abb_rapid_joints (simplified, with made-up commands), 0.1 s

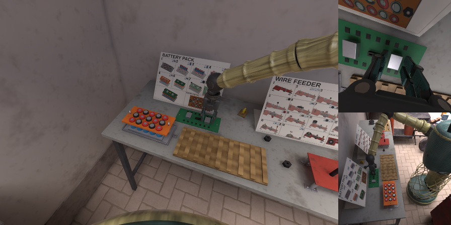R joints 116 16 39 92 121 51 62, 790 -62 37, -1 -1 -100, -16 -99 1, 42. Torso joints 633. Base. Camera 131 17 667, 71 16 -68, 21 -98 0
MoveAbsJ [116.3,16.2,38.8,92.3,121.5,50.9,61.5], v10, fine, tool0;
g_MoveTo 42.4;
Set_torso [633.4];
Set_base [0.0,0.0,0.0];

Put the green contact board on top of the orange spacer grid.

MoveAbsJ [115.8,16.0,38.5,92.2,121.0,50.2,61.8], v60, fine, tool0;
